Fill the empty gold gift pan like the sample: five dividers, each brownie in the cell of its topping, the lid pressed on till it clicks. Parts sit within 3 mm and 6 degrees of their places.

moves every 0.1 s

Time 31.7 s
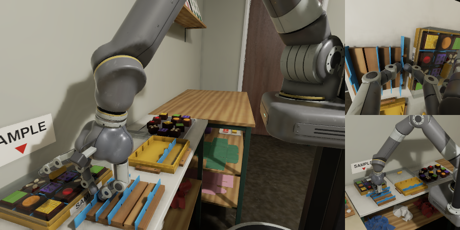C516 R456569347474596508407473526002t500486676i530625657m500512678r470622660e533427366

Rt500505500m500495500
Rt500501500m500499500
R500499501t500504498i500497502m500491496r500501499
R500497501t500509495i500493506m500483491r500497502e500498504
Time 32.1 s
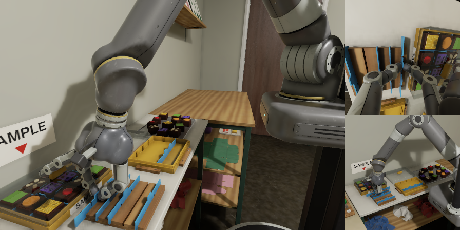C516 R456569347474596508407473526000t500488676i530623658m500510678r470621660e533427365

R500493500t500513493i500493506m500479489r500493505e502496505
R500490500i500492506r500492506e504494504
R500486500t500513494i500492506r500495504e507493505
R502482503i500492506r500498501e509490508
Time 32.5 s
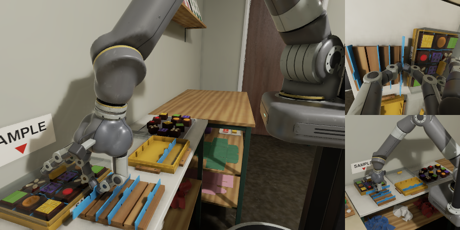C516 R456564347474596507407473526000t500489675i530613666m500509677r470609670e535425367

R507478519500500499500i500492505
R514478537500500497500i500492505r500500499
R519483552500501496500i500492505r500502498
R522489560500502494500i500492505
